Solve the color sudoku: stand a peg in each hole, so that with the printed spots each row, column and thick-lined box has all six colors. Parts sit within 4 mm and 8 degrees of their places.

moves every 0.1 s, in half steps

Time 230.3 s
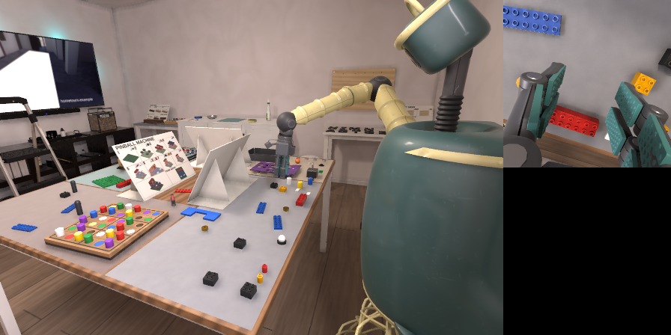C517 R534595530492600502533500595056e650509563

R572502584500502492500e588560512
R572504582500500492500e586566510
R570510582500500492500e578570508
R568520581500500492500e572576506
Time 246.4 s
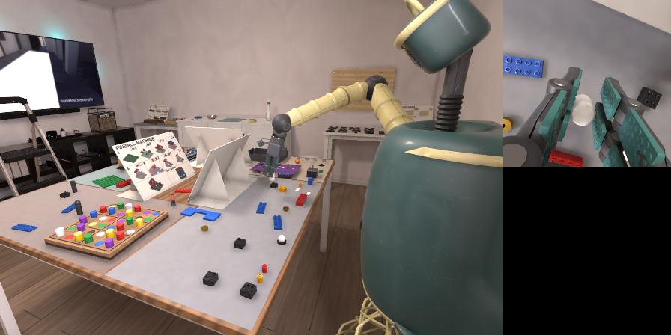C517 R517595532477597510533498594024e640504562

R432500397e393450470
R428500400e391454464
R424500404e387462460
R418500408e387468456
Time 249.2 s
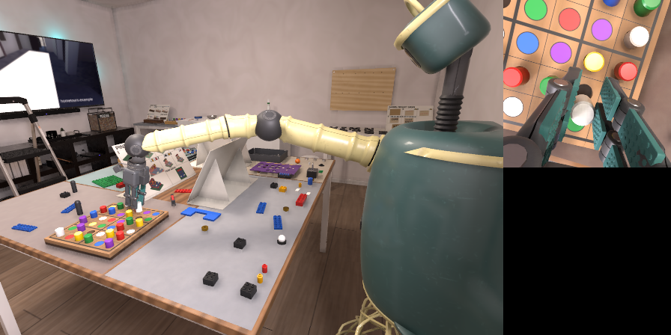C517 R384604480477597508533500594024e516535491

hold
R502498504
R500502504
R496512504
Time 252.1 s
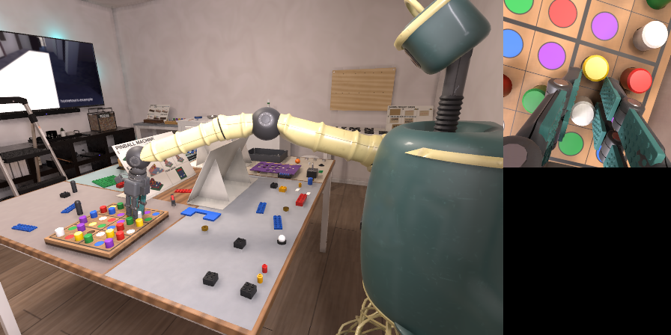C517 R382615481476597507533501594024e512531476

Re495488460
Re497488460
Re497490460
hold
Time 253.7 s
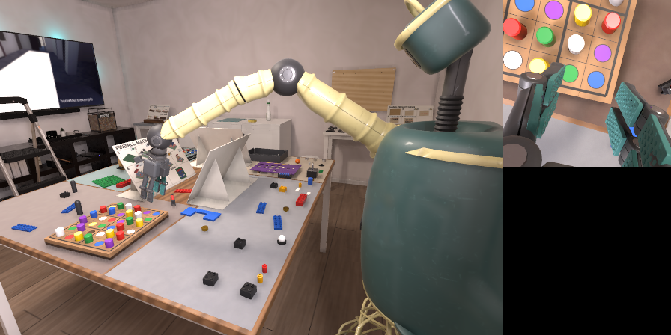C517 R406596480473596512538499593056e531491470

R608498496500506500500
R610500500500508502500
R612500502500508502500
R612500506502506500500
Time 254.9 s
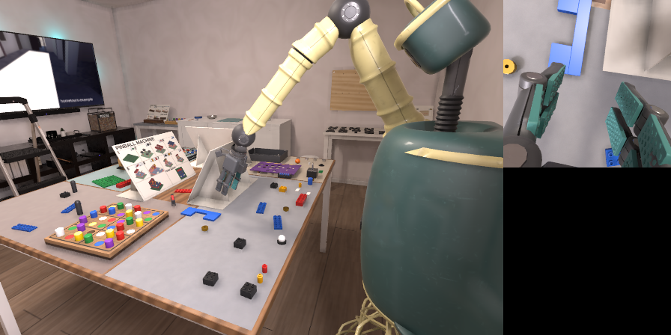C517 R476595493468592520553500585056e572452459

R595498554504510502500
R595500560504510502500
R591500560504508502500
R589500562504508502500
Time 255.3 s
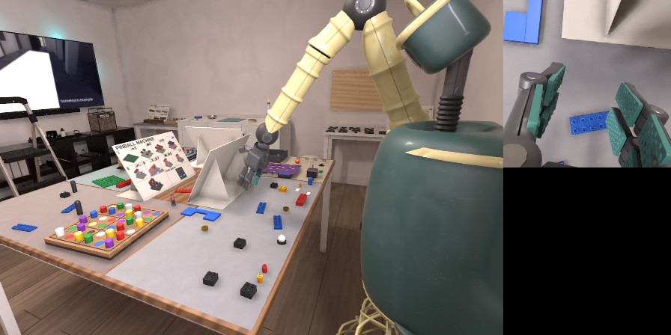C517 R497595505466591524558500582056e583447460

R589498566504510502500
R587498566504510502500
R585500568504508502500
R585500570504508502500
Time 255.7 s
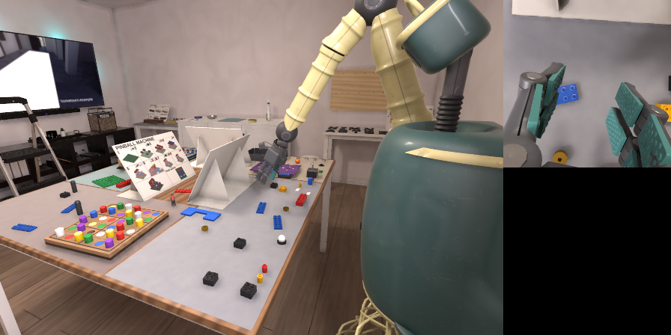C517 R516595520466590528563500578056e593444465

R585498570504508502500
R585498570504508502500
R582498572504510502500
R582498572504510502500
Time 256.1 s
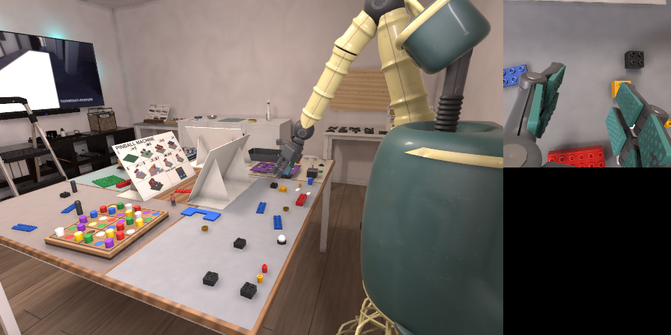C517 R535595535465588532568500574056e603443473

R585498570504508502500
R585498570504506502500
R581498570504508500500
R565500555504506500500
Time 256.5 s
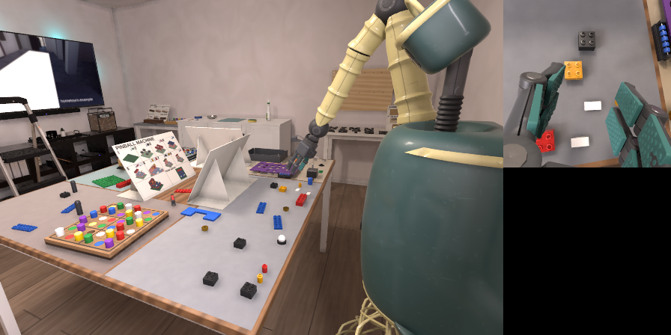C517 R554595550465587535571500570056e616442483

R549500541504504500500
R541500537502504500500
R541500537502504500500e510502510
R557506547502506500500e506504514
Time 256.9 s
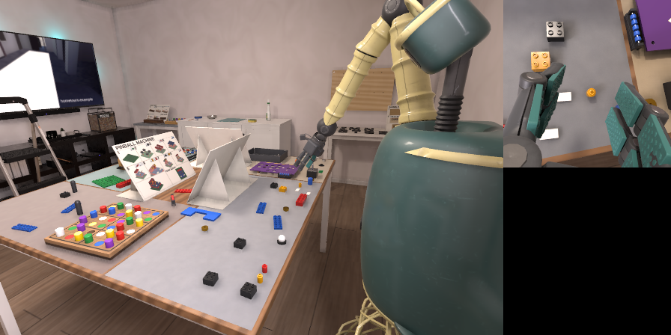C517 R564595559465586537573500568056e623443488

R571516558504506500500e515510532
R567528555e501514542
R553540545502504500500e475518541
R529536525e457516531
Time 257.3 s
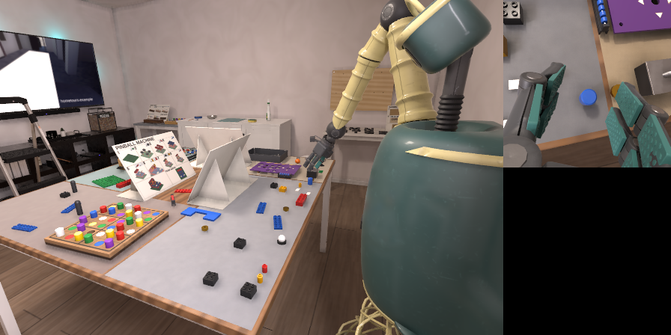C517 R578601570465585539575500566056e625446497

R512528510502502500500e454512517
R504514504e464508507
R500506500e482502500
hold
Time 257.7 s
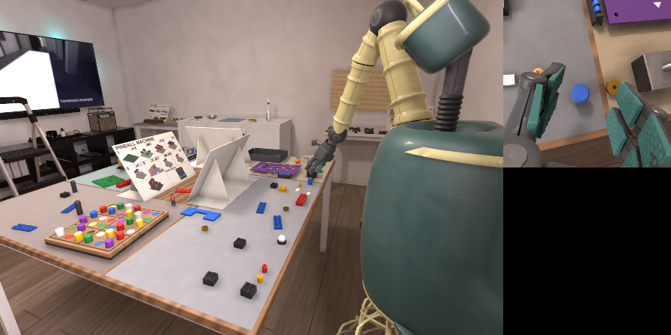C517 R580605571466585540575500566056e619448499

hold
hold
R498500500
hold
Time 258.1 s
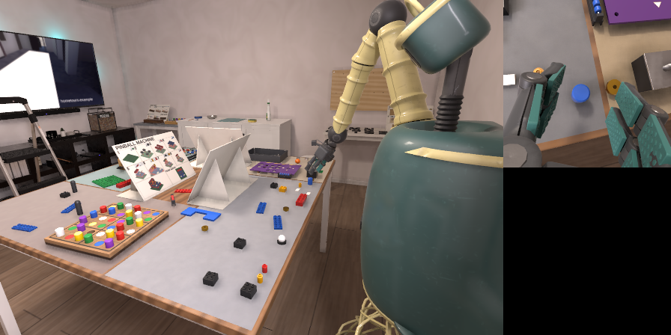C517 R580605571466585540575499566056e618448499

R498500500
hold
hold
R500480498
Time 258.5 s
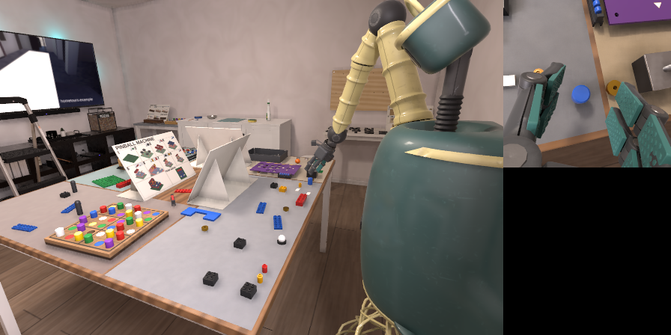C517 R579605571466585540576499566056e618448499

R500462498
R500462498498500500500e549486477
R498472498e524490481
R498478500498500498500e505490476
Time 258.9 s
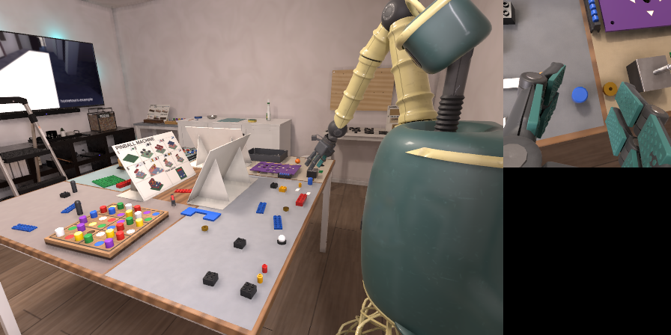C517 R579598571466585540576500566056e627445494

R500478498498500498500e487490472
R500478498498500498500e479492470
R500478500498500498500e475492467
R502480500496500498500e463492463
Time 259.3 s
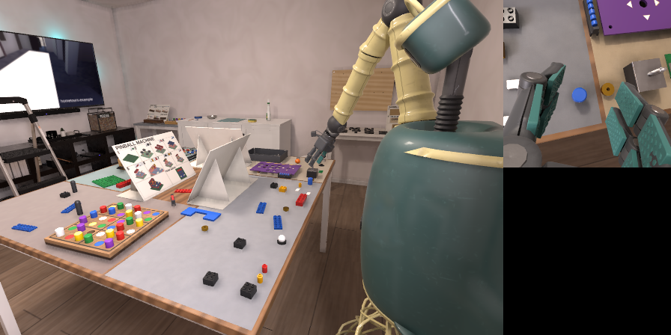C517 R579593571467586539576499566056e623443488

R502478500496500498500e439494457
R498470498496500496500e411496440
R498454498494500494500e394500420
R500442496492500492500e402506416
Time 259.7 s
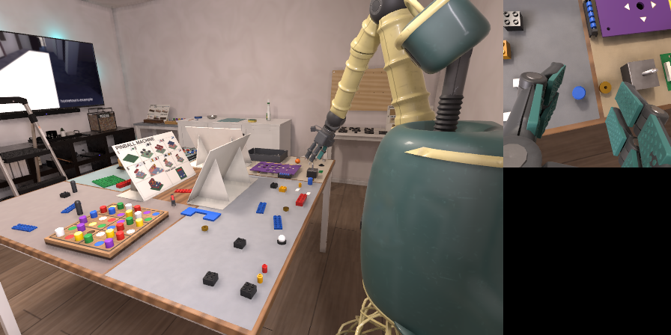C517 R579586571469588536576500566056e606442475

R500432498490500492500e406512418
R502418500486500490500e396522416
R500404500484500486500e400530420
R496398498484500484500e419528434
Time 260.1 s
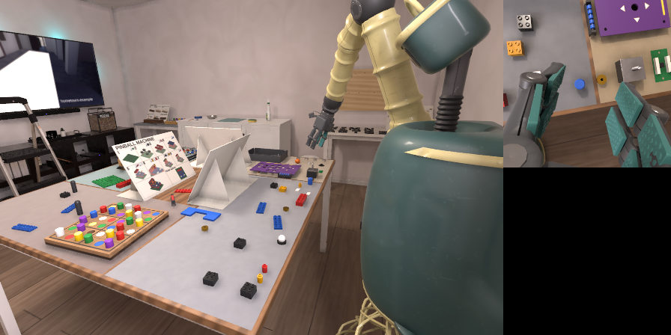C517 R580568571477593527576500565056e585446456

R498398498484500486500e453518455
R500398500484500488500e491504474
R502400502486500488500e516492484
R502412500488500492500e526488493
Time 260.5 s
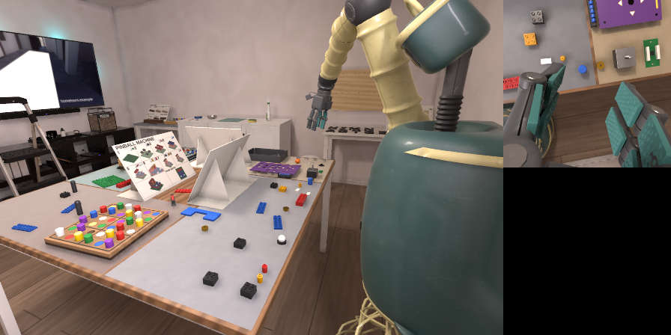C517 R580545570487598517576499565056e581448448

R500430500492498494500e518492496
R498452502496498498500
R498470502498500500500
R500486502
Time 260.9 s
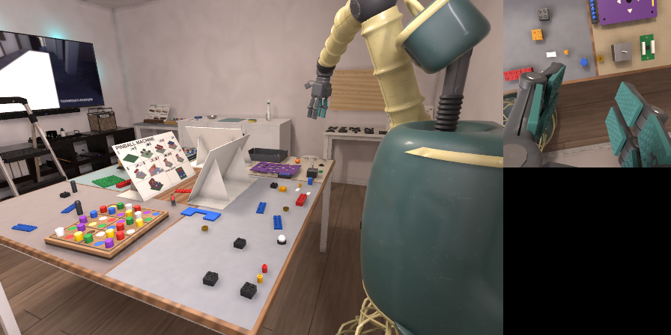C517 R580534570490599513576500565056e583447447

hold
R500500500
hold
hold
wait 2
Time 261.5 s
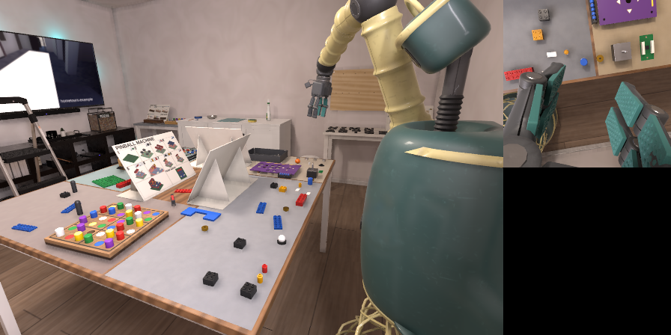C517 R580533571489599513576500565056e583447447

R496502502502498500500
R490504506502496502500
R482508508504494502500
R476510511508494504500e508498504
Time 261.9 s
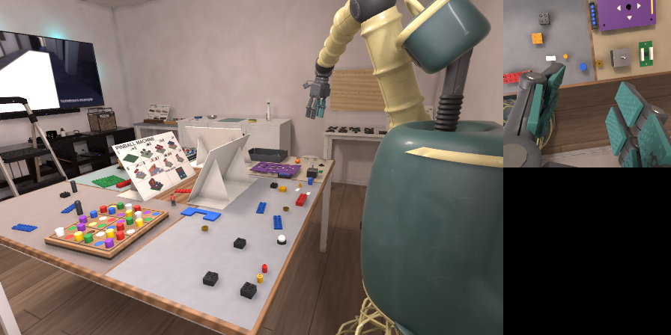C517 R577535572488598515573499568056e583447448

R470512515510492504500e512496506
R466514517510488506500
R456516519512488506500
R450516521516486508500e508496506
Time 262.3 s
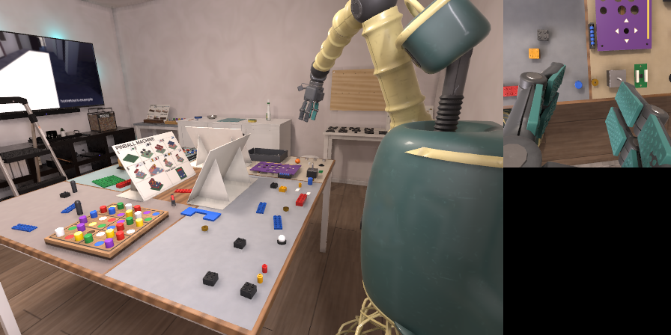C517 R568538577482596522568496574056e584446449

R442516521518486508500e516494510
R439518523520486508500e516494512
R434518523522484510500e514494512
R428514518524484511500e516494512
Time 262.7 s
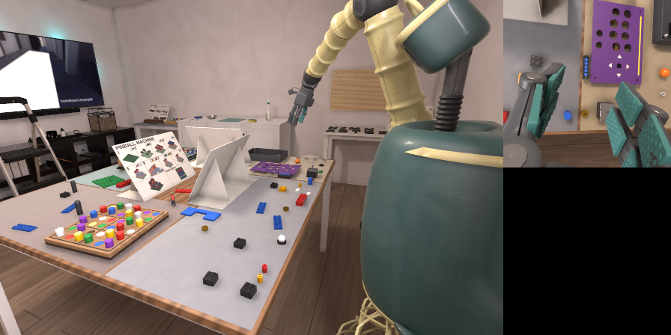C517 R554542582473591533559489580056e586445452

R424512516524484511500e520494514
R422510514526486511500e520494516
R420508512528486511500e522494516
R420506506528488511500e524492517
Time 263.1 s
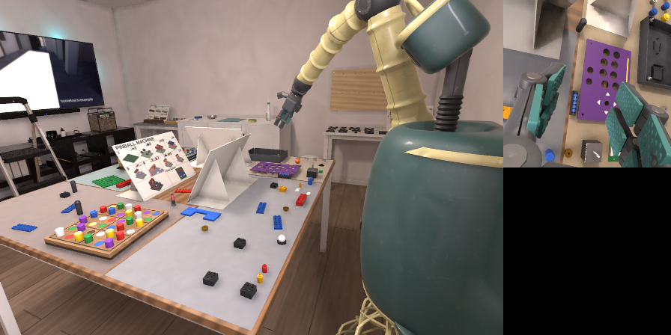C517 R537545585463581546551476583056e589444455

R420502502528490509500e526492519
R420498498528490509500e526492521
R422494494528492509500
R422490490528496507500
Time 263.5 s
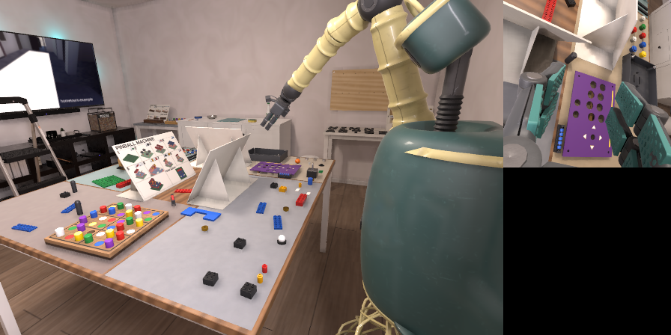C517 R520544585456568559548462579056e593443459

R422486486528498507500
R422484482526500509500e539494547
R424478482522504508500e539496557
R424476480518506506500e537500567
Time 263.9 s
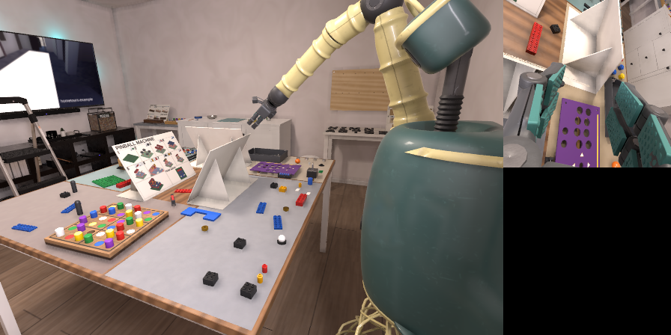C517 R503541582455554571551451571056e597443467

R424476478512508504500e534506579
R430474477506512504500e534510585
R443474475500514504500e530514587
R453474471494514500500e528518583
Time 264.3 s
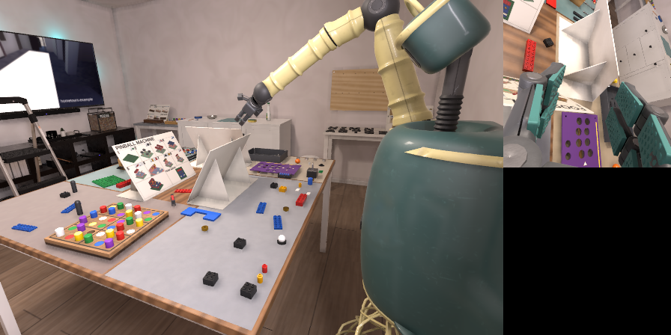C517 R489535576461552576559450564056e604445483

R465476469488514498500e526522581
R481480470484516496500e526524579
R495486474478516494500e524526577
R504492482474516493500e524528575
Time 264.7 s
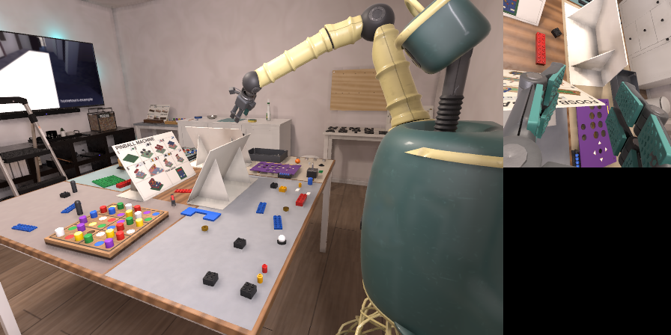C517 R485532570473564572565457563056e609450501

R512494490470516495500e524532573
R520498498468516495500e524534571
R526502507468516497500e525536569
R528504511468516497500e523536564
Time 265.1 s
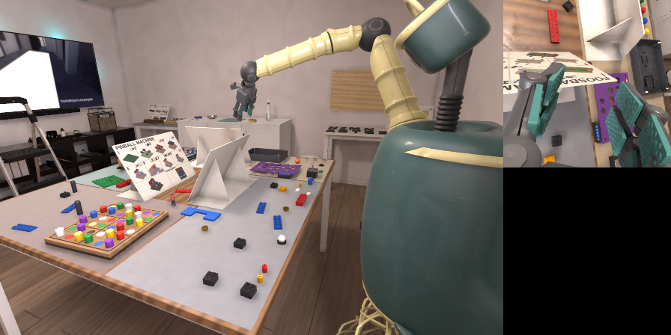C517 R490531569483580557571470563056e615457516

R530506513468516497500e521536560
R530508513470516497500e521536556
R532508513470514497500e519536550
R530508513472512497500e519536546
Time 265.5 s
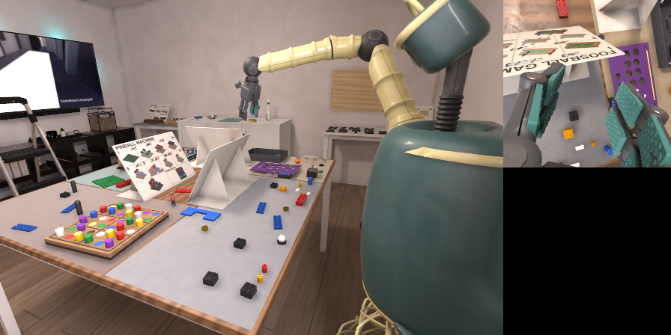C517 R497533572490592539577483561056e620465528

R528506513474512497500e517534542
R526504513476510497500e517532538
R524504509478508498500e515528532
R524502509480506498500e513526528
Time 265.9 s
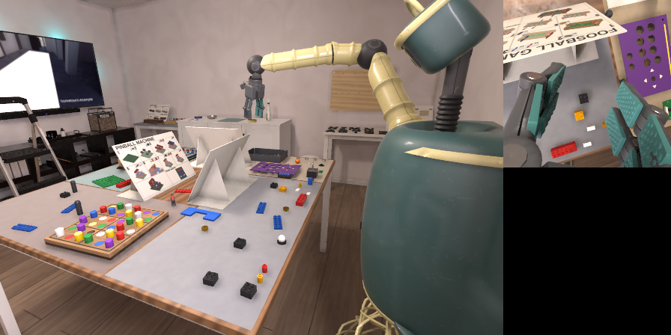C517 R503534574493597522581492558056e624472537

R520500506482506500500e513522524
R516500504484506500500e512520520
R514500502486504498500e508518518
R512500502490502498500
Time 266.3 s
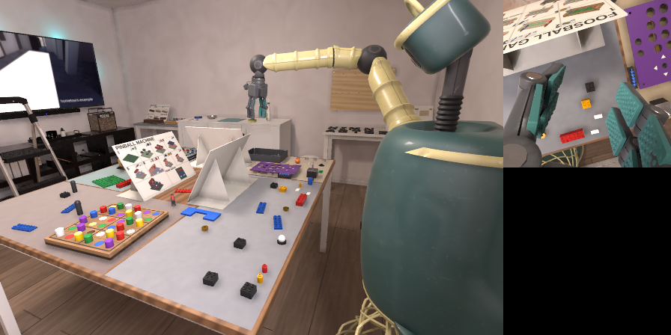C517 R507534575495599511583498555056e627477542

R508500502492500500500
R504498500
hold
R500500498
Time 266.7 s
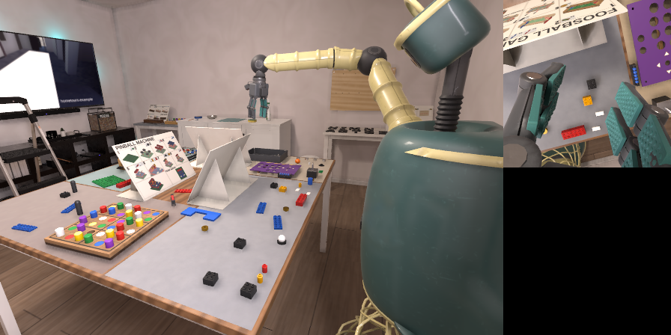C517 R507534576494599508583500555056e628478543

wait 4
R500498498
hold
R500498496
hold
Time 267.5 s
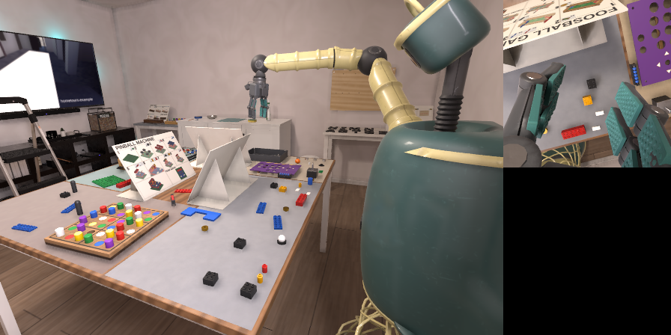C517 R508533575494599508583500555056e628478543

hold
hold
hold
Re492476478
Re487456456
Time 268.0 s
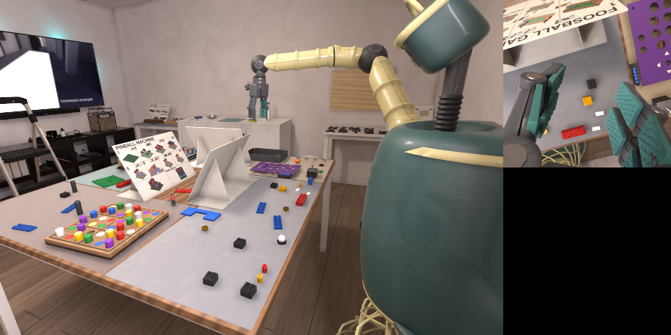C517 R508534575494600508583500555056e627476541

Re483452448
Re481454448
Re477456447
R500500500e475460445
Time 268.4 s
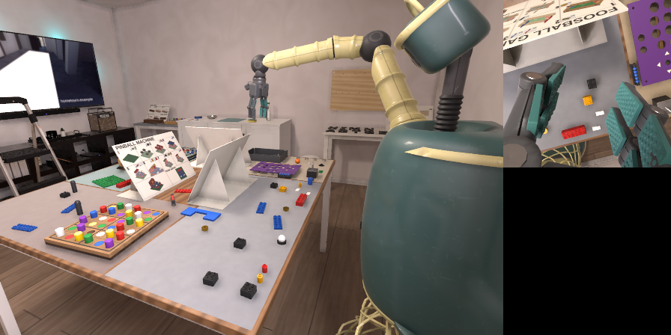C517 R508534575494600508583500555056e623465529

Re471462443
Re469464443
Re467466445
Re465470443
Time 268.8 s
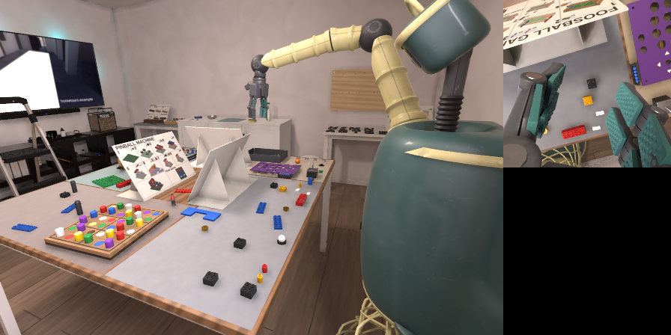C517 R508534575494600508583500555056e617458517

Re463472443
R498498498e461476443
Re457478445
R500500500e457482445
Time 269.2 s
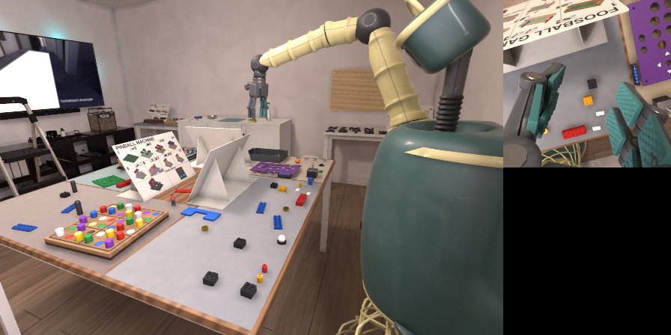C517 R508533575494600508583500555056e609452505

Re467488457
hold
hold
R514512500
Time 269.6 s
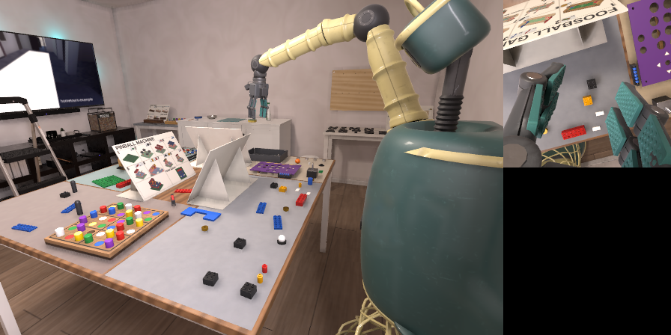C517 R508534575494599508583500555056e604451499

R530526499
R550542497504500500500
R564554495508498502500
R574560494510496506500
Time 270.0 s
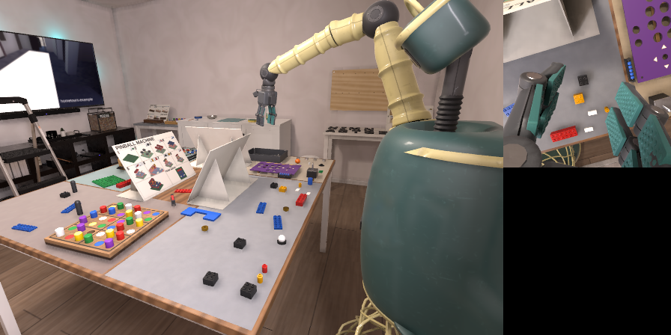C517 R520544575493599512583499556056e611448498

R576562494510496508500
R578564494510496506500
R578566494512496506500
R576564494512496508500e507480446
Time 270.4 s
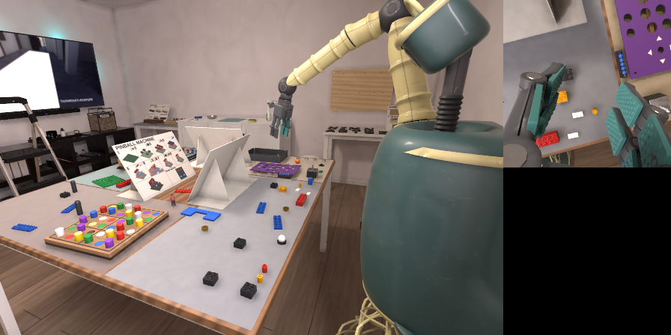C517 R537559574486597519581500559056e624445495

R578562494512496510500e466476419
R576562494514496508500e458480427
R578564496514496508500e469488449
R580564498514498508500e485496472
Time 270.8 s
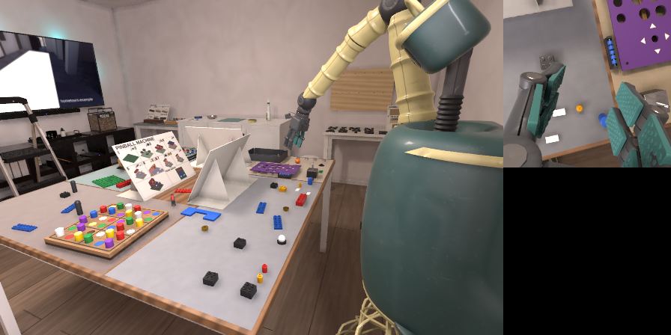C517 R554573572478593528579500562056e618441481

R576562496514498508500e496498492
R562552493510496506500e504500506
R548546495508496504500e508504516
R540544495506498504500e510506520
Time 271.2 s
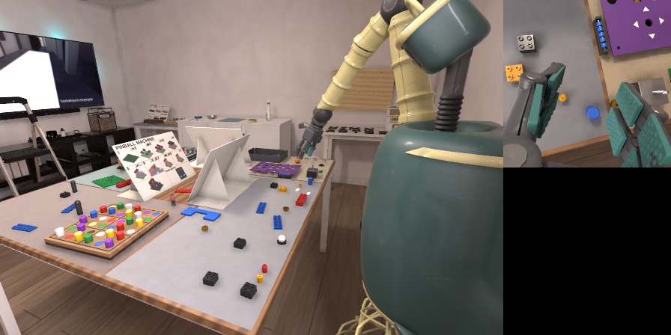C517 R567585571472590534577500563056e620442482

R534534497506498504500e510504520
R524522499e510504516
R518518498502500500500e508504514
R514518498502500500500e508504514
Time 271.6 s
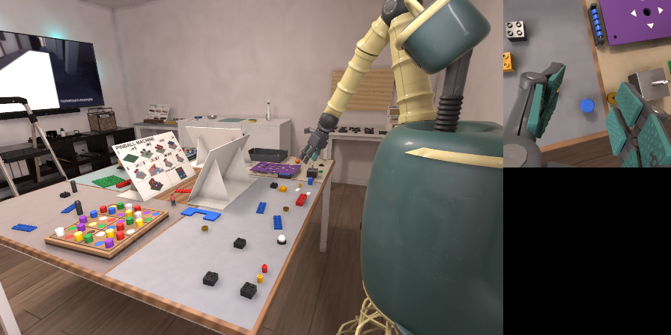C517 R572590571470588536577500564056e623443486

R512516496e508504516
R512516496502500502500e508504516
R514516498e508504516
R516520496502498500500e500506514
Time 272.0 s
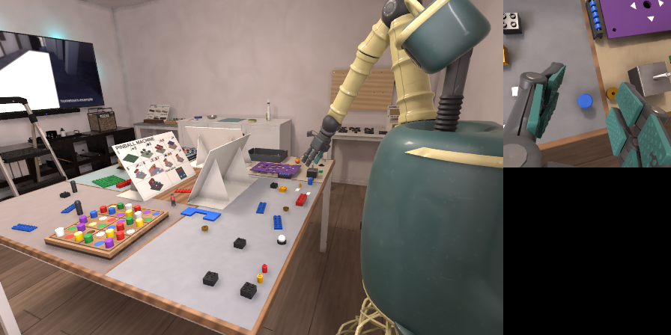C517 R575594571469587537577500564056e625444490

R514520496502498500500e486504508
R514526498502500502500e426506492
R516534498504500502500e374516487
R516540498504498502500e372524497
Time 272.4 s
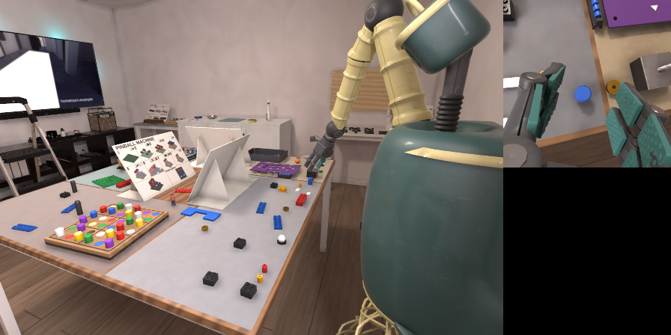C517 R578601570467586539576499565056e610446490

R514536500e408526508
R510528500e444522511
R504514498e472512507
R498504498502500500500e488504502
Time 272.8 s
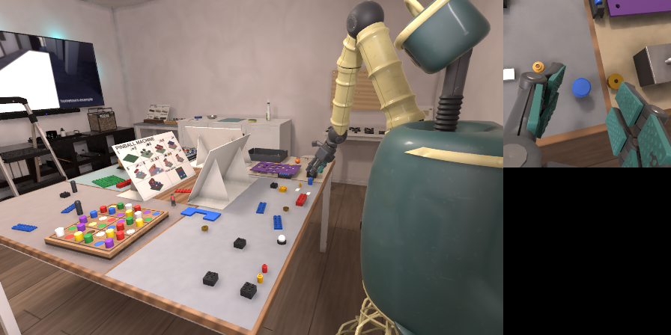C517 R580606570466586539576500565056e596450492

Re498502500
hold
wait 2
R502498500
hold
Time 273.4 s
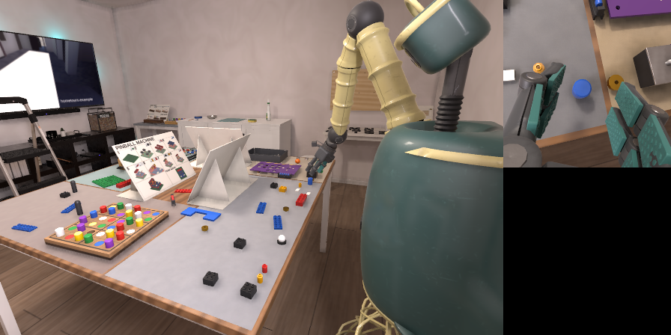C517 R580606570466585540576499565056e596450492

R502500500
hold
hold
hold
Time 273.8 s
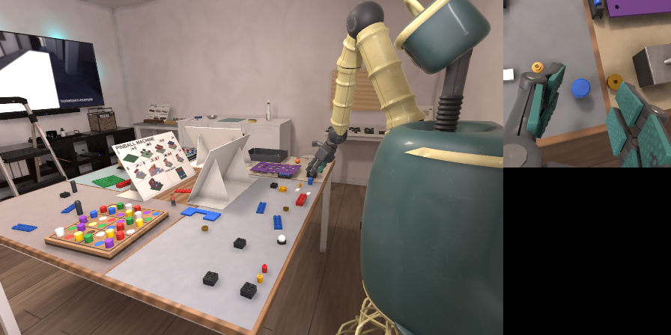C517 R580606571466585540576499565056e596450492

R490510508500500500486
R478522518
R476532519
R482534514
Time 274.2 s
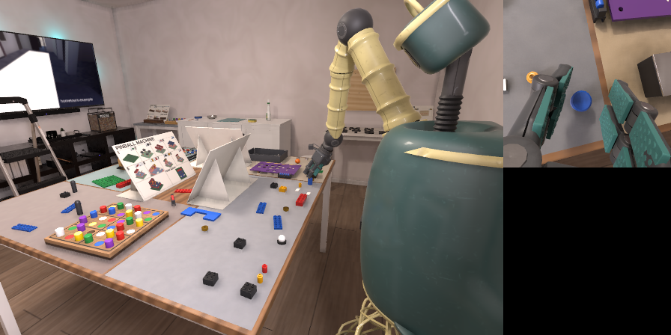C517 R576611574466585540576500565042e590454496

R490530508500500502500
R494526504
R498520500
R498510498
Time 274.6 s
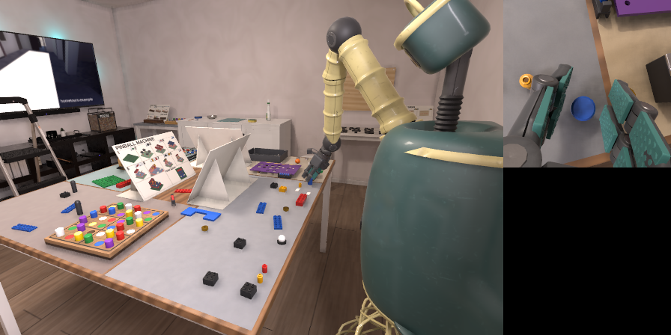C517 R575616575466585540576500565042e582459500

R498504498
hold
hold
R502498498500500500475
